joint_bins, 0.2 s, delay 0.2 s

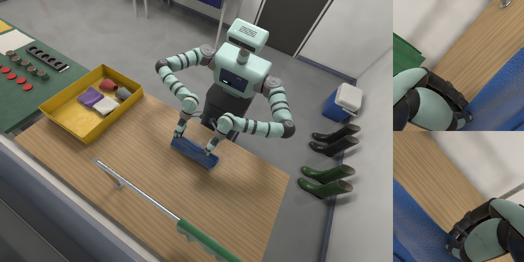R joints 98 48 -74 99 84 -93 105, 602 -71 951, 5 0 -100, 100 -1 5, 1, tips 14 36 103, 18 50 105, 4 49 104. L joints 96 55 -73 103 84 -90 100, 601 109 952, 5 0 -100, -100 1 -5, 2, tips 13 -34 103, 17 -48 105, 4 -49 104. Torso joints 177. Base. Camera 1029 199 1832, -49 -20 -85, -53 84 10

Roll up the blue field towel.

128 133 124 151 124 118 150 1 128 128 128 128 128 128 128 128 128 127 135 126 151 122 120 148 0 128 128 128 128 128 128 128 128 128 128 128 128 128
